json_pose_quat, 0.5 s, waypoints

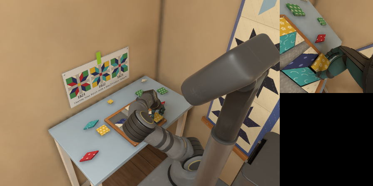R 381 -172 866, -1 10 -99, 3 -99 -10, 51, tips 13 7 105, 18 71 105, 3 71 106. Base. Camera -133 481 1691, 55 -55 -63, -70 -71 1
{"arm": {"position": [0.381, -0.172, 0.866], "rotation": [0.052, -0.999, -0.015, 0.004], "gripper": 0.051, "thumb": [0.013, 0.007, 0.105], "index": [0.018, 0.071, 0.105], "middle": [0.003, 0.071, 0.106]}, "base": [0.000, 0.000, 0.000]}

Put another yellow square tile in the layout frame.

{"arm": {"position": [0.382, -0.173, 0.861], "rotation": [0.050, -0.999, -0.019, 0.002], "gripper": 0.037, "thumb": [0.013, 0.015, 0.104], "index": [0.018, 0.067, 0.106], "middle": [0.003, 0.067, 0.105]}}
